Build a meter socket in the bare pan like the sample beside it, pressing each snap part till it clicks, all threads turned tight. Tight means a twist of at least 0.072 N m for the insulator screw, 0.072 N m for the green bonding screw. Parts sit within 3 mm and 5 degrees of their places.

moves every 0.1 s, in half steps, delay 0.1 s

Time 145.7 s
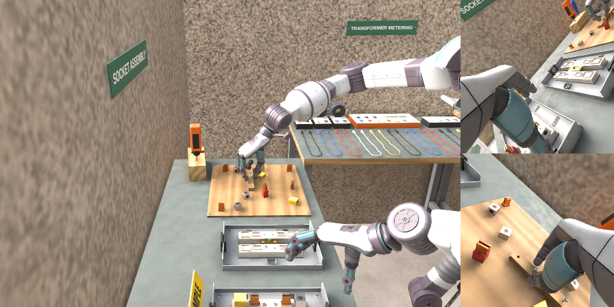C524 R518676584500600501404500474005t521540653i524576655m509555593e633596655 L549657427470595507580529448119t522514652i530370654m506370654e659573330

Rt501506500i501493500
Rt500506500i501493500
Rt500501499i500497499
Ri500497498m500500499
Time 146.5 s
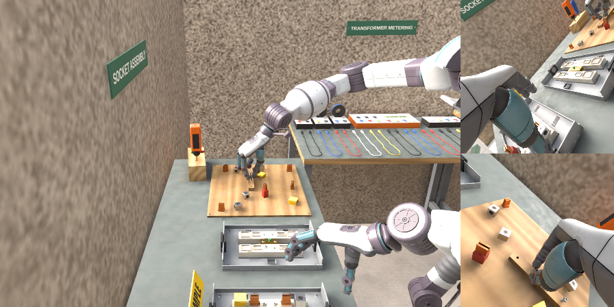C524 R518673584500600501404500474000t521544653i524570655m509555592e634595656 L549657427470595507580529448119t521514652i530370654m506370654e659573330

R504448434500470500500
R505470404500462500500
R505492383500460498500e445504465
R506500377500460498500e440506458
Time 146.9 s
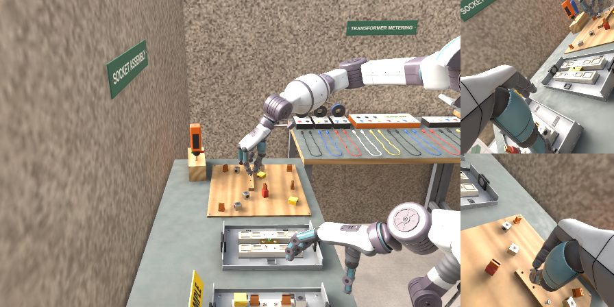C524 R519664569500600501411500454000t521544653i524570655m509555591e626592652 L549657427469595507580529448119t521514652i530370654m506370654e659573330

R505498379500460498500e439506454
R507500381500458500500e438510450
R509502381500458500500e435512447
R509500381500460500500e435512443
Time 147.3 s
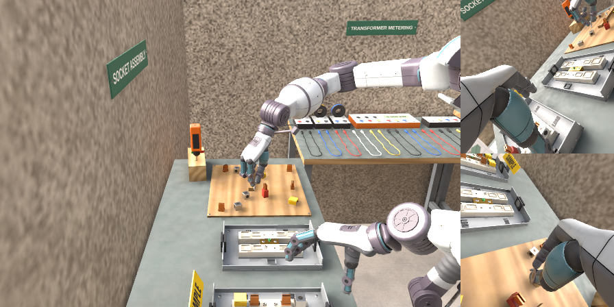C524 R520664545500600501428501431000t521544653i524570655m509555591e614594643 L549657427470595507580529448119t522514652i530370654m506370654e659573330

R507498379500460498500e436512436
R507498379500460498500e437512430
R505498379498460500500e436512424
R507502379498458500500e437514422
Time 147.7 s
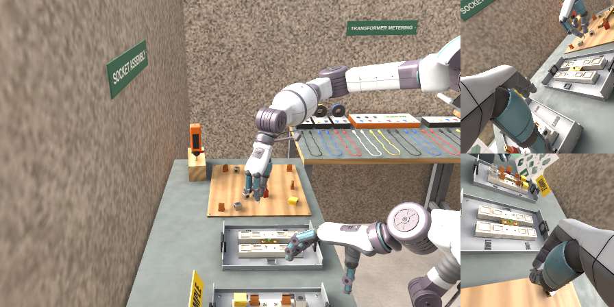C524 R521664521501600502450502414000t521544653i524570655m509555591e601596629 L549657427470595507580529448119t521514652i530370654m506370654e659573330

R507502383500460500500e440514417
R508502387500462500500e446514414
R506510409500468500500e458516426
R504526444500478500500e477520449
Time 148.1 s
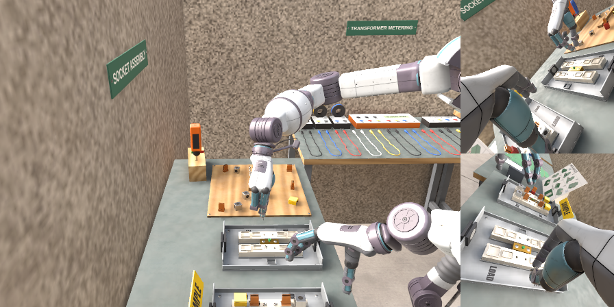C524 R522664498500600501475501403000t521544653i524570655m509555591e590599612 L549657427470595506580529448119t521514652i530370654m506370654e659573330

R502532477500490500500e491520475
R499520494498496500500e498512490
R502510498
hold
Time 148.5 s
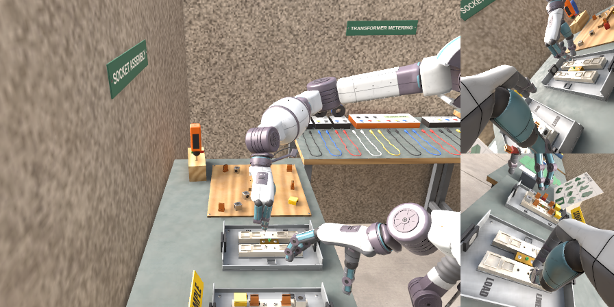C524 R523669493500600501483501402000t521544653i524570655m509555591e588602609 L549657427470595507580529448119t522514652i530370654m506370654e659573330

R500502498500500500500
hold
hold
hold
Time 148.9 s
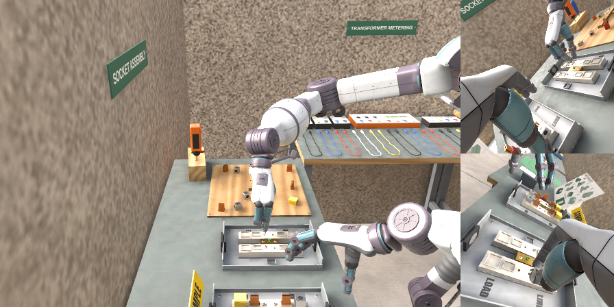C524 R523670493500600501483501402000t521544653i524570655m509555591e588602609 L549657427470595507580529448119t521514652i530370654m506370654e659573330

hold
hold
R500500500501500492500
R498502498501500484500
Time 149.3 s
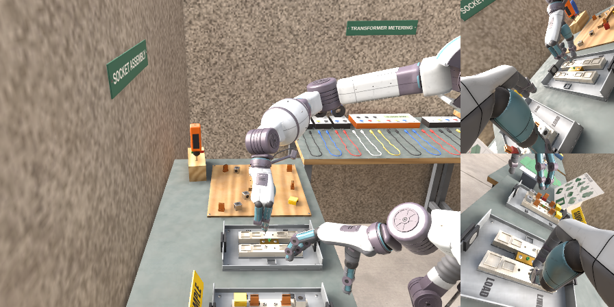C524 R523669493502600501483502402000t521544653i524570655m509555591e588602608 L549657427470595507580529448119t521514652i530370654m506370654e659573330

R496502499500500478500
R494504499500500478500
hold
R500502498
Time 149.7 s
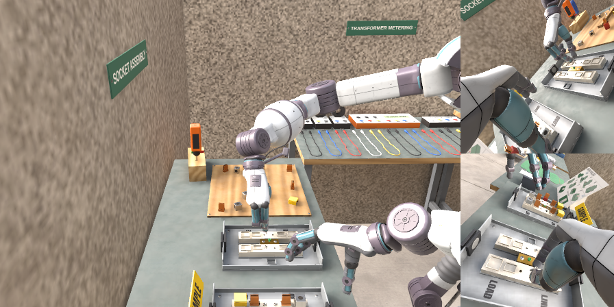C524 R522670493515599501483504402000t521544653i524570655m509555591e586603603 L549657427470595507580529448119t521514652i530370654m506370654e659573330

R502502500
R500504500500500500500
R500506502
R500508500
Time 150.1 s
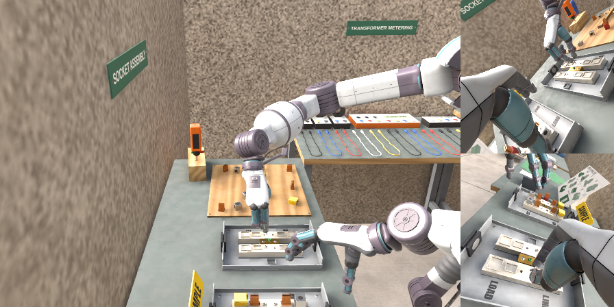C524 R523671493515599501483504402000t521544653i524570655m509555591e586604603 L549657427470595507580529448119t522514652i530370654m506370654e659573330

R500506500
hold
hold
hold
hold
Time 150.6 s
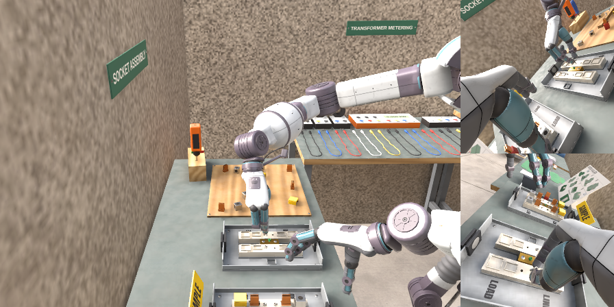C524 R523671493515599501483504402000t521544653i524570655m509555591e586604603 L549657427470595507580529448119t521514652i530370654m506370654e659573330

R500504500
R500510500
R500516498
R500516498
R500512498
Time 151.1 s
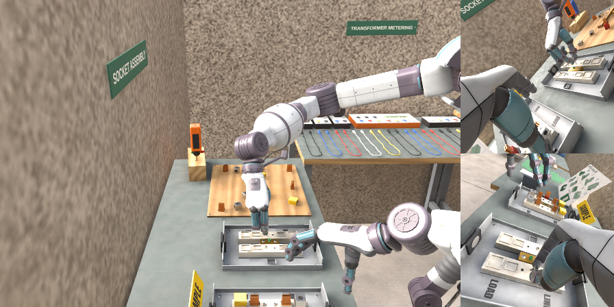C524 R523674493515599501483504402000t521545653i525569654m509555591e586605603 L549657427470595507580529448119t521514652i530370654m506370654e659573330

hold
Rt500502501i500499501m500500502
Rt500503501i500497501
Rt500504500i500496500
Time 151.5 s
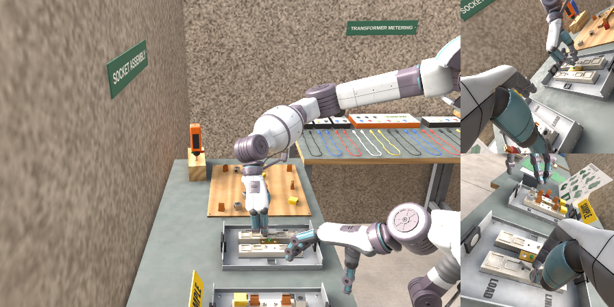C524 R522675492515599501483504402000t521546653i524568655m509555592e587606602 L549657427470595507580529448119t521514652i530370654m506370654e659573330

Rt500496500i499506500
Rt500493500i499511500
Rt500493500i499509500
hold
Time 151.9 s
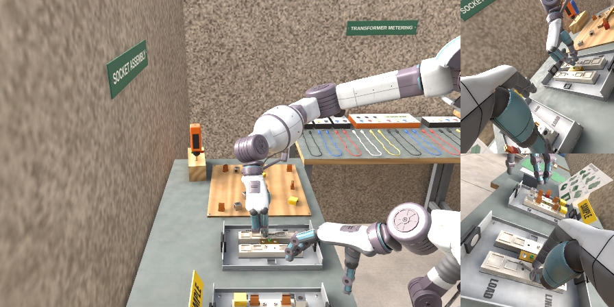C524 R523675492515599501483504402001t521543654i524574655m509555592e587606602 L549657427470595507580529448119t521514652i530370654m506370654e659573330

hold
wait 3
R500498500
R500496500
R500492500
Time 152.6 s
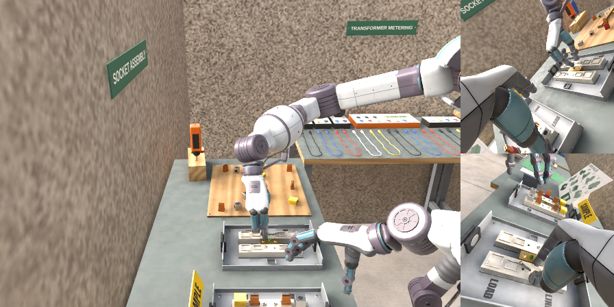C524 R523674492515599501483504402004t521541653i524575655m509555593e587606602 L549657427470595507580529448119t521514652i530370654m506370654e659573330

R500486500
R500470502e495478505
R499448504500504500500
R498440525500512502500
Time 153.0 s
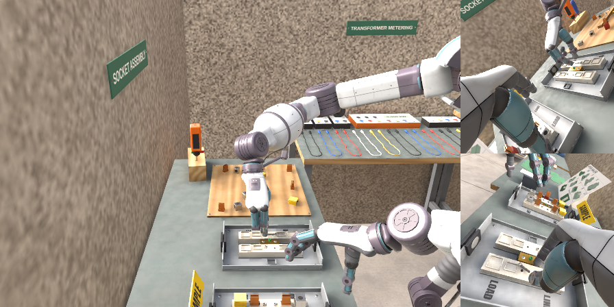C524 R523670493515599501483504402004t521541653i524575655m509555593e586602604 L549657427470595507580529448119t522514652i530370654m506370654e659573330

R498454559502522502500
R498474592502530502500e539472582
R495486607503532504500e549476591
R496496611501532504500e554480588
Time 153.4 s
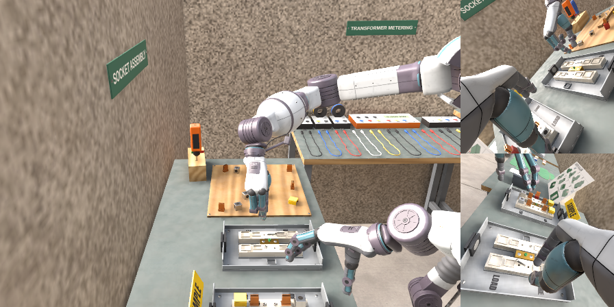C524 R522662505514599500467505406004t521541653i524576655m509555593e593596618 L549657427470595507580529448119t521514652i530370654m506370654e659572330

R498504610503532504500
R496500611503534504500
R495500609503534504500
R496502611503532504500e561484568
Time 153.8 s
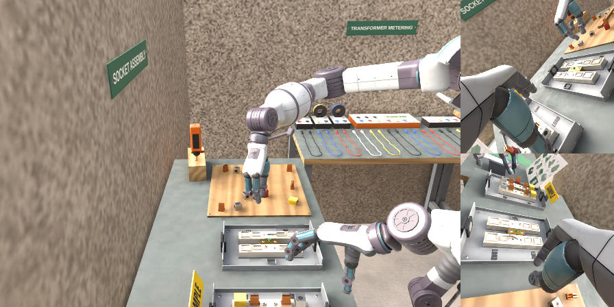C524 R521662527511599499447505416004t521540653i524576655m509555593e605594634 L549657427470595507580529448119t521514652i530370654m506370654e659573330

R496498611503532506500e560480564
R496498611503532506500e562480560
R497500608503532504500e561486554
R497500608503532504500e560486550
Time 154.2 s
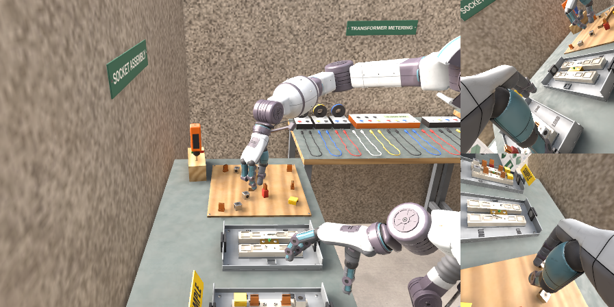C524 R520662549507600499429504430004t521540653i524576655m509555593e617590646 L549657427470595507580529448119t521514652i530370654m506370654e659573330

R497502608503534504500e559488546
R496500611503534504500e558488542
R495500609503532504500e557488536
R497500608503532506500e555490533
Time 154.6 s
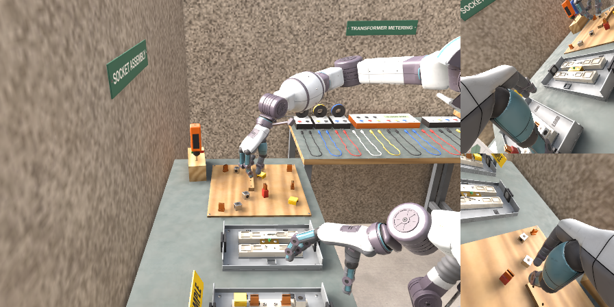C524 R519661571505600499415503448004t521540653i524576655m509555593e629588655 L549657427470595507580529448119t521514652i530370654m506370654e659573330

R497500608503534506500e552490531
R497508596503530504500e543494525
R497518576503524504500
R496522547502516502500
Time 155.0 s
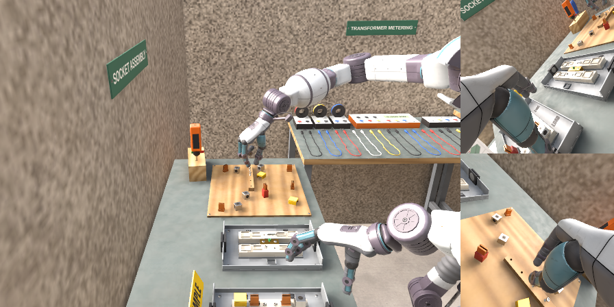C524 R519662591502600499405501467004t521540653i524576655m509555593e638587660 L549657427470595507580529448119t521514652i530370654m506370654e659573330

R501520526502510502500
R498508511502506502500
R499502504
hold
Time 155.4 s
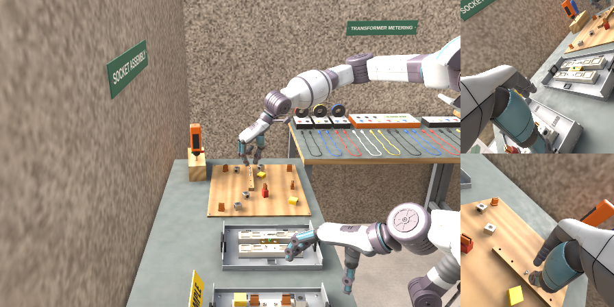C524 R518665596500600501403501474004t521540653i524576655m509555593e639588660 L549657427470595507580529448119t521514652i530370654m506370654e659573330

hold
R499518494
R496532489
R496542491
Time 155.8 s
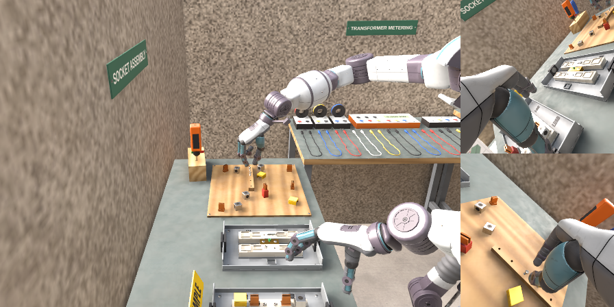C524 R518667595500600501403501474004t521540653i524576655m509555593e639588660 L549657427469595507580529448119t521514652i530370654m506370654e659573330

R495534497
R500528500
R502522500
R502514500
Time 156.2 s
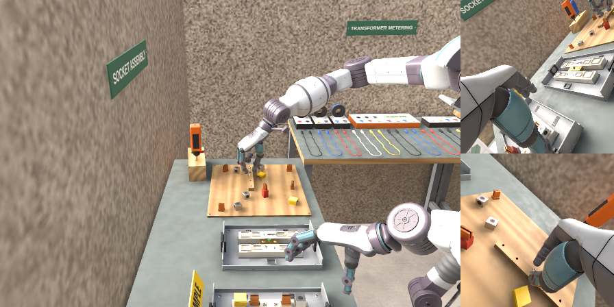C524 R518675595501600501403501474004t521540653i524576655m509555593e637592659 L549657427470595507580529448119t522514652i530370654m506370654e659573330

R500508500
hold
hold
hold
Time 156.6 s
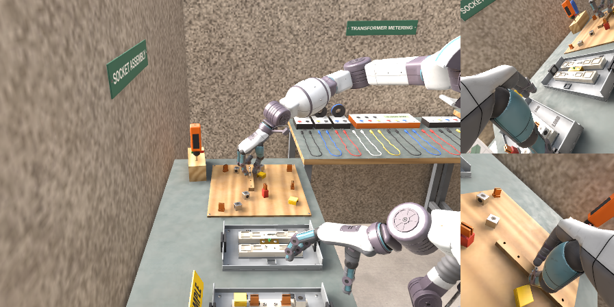C524 R518676595500600501403501474004t521540653i524576655m509555593e637592659 L549657427470595507580529448119t521514652i530370654m506370654e659573330

R500500500t500503500i500497500
Rt500506500i501494500
Rt500506500i501494500
Rt500506500i501493500
Rt500501499i500497499
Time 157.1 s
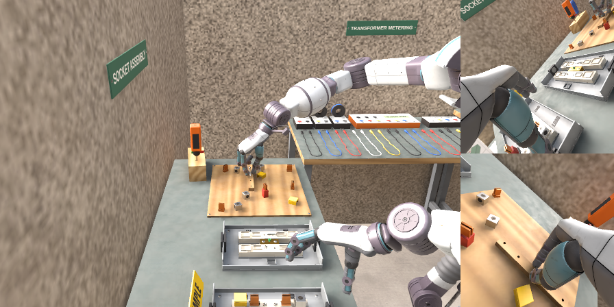C524 R518676595500600501403501474000t521545654i524571656m509555593e637592659 L549657427470595507580529448119t521514652i530370654m506370654e659573330

Rm500500499
R500498500
R500484500i500499499m500500498
R500464498500498500500
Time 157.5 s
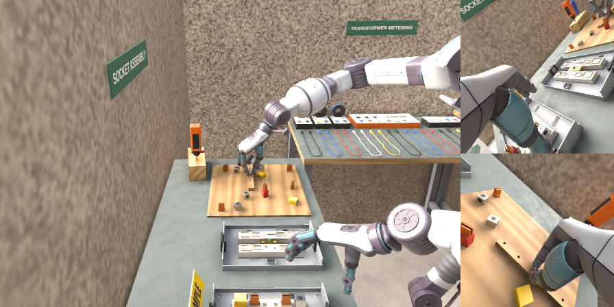C524 R518675595501600501403501474000t521544653i524570655m509555591e637592659 L549657427470595507580529448119t522514652i530370654m506370654e659573330

R501446482500490500500e499474504
R505442460500482500500
R507458428500476500500
R509480403500472498500
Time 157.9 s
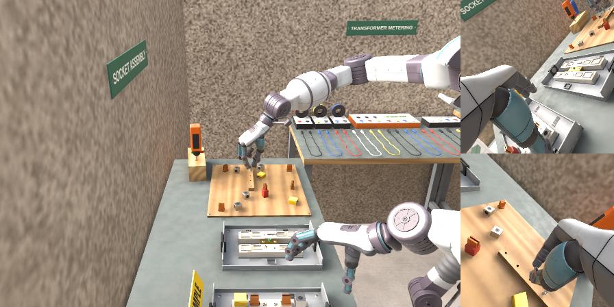C524 R519665588500600501407500465000t521544653i524571655m509555591e636588659 L549657427469595507580529448119t521514652i530370654m506370654e659573330

R508496387500470498500e453506474
R506498387500470500500e450506470
R510500386500470500500e449508466
R512500386500470500500e447510463
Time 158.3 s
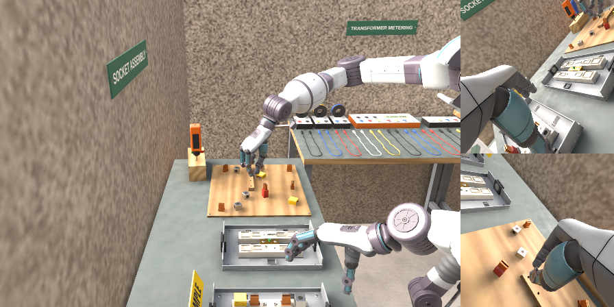C524 R520664565500600501416501446000t521544653i524571655m509555591e626590653 L549657427470595507580529448119t521514652i530370654m506370654e659573330

R512500386500470498500e446510461
R512502386498470498500e444512457
R508498387498470500500e443510453
R508498387500470500500e442510449
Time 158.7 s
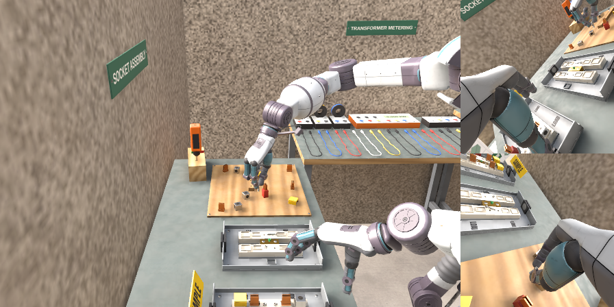C524 R522664545500600501427501431000t521544653i524571655m509555591e618591647 L549657427470595507580529448119t521514652i530370654m506370654e659573330

R510500386500470500500e441512444
R512500386500472500500e443512441
R512500386500472500500e442510437
R510500386500470500500e443510433
